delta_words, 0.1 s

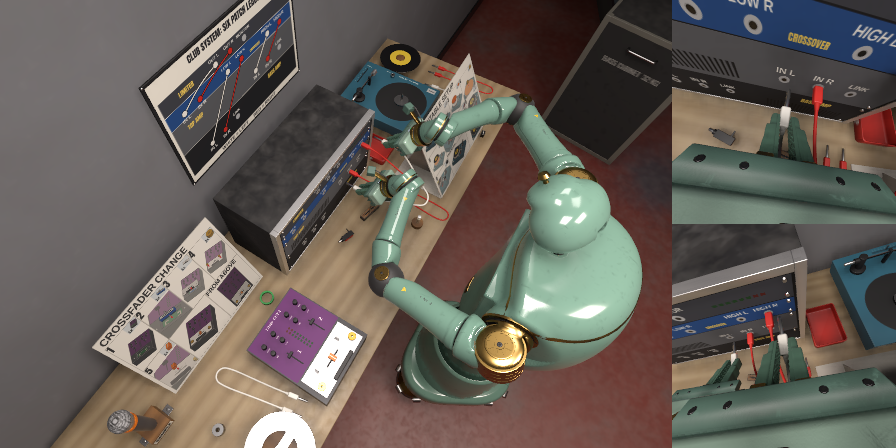R 166 1051 833, -58 73 37, 54 1 84, 13. L 82 1156 724, -59 72 37, 55 1 84, 13. Base. Camera 1298, 0 89 46, 100 0 0

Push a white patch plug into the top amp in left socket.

R right 0 close 13 L left 5 near 2 close 13 B500500500
